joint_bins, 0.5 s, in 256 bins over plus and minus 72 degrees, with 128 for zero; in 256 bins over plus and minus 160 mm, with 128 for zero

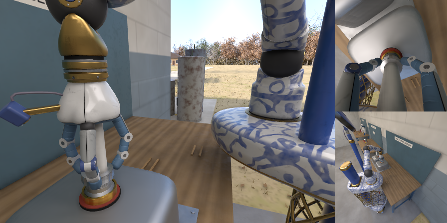R joints -100 46 -36 85 30 58 87, 180 517 176, 0 0 -100, 86 -51 -1, 48, tips 0 -32 147, 30 15 147, -27 14 146. Torso joints 580. Base. Camera -91 616 349, 69 -67 -27, -70 -72 0

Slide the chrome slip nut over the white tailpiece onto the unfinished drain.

130 127 131 127 125 128 112 99 128 122 129 136 131 129 121 131 129 128 128 128 128
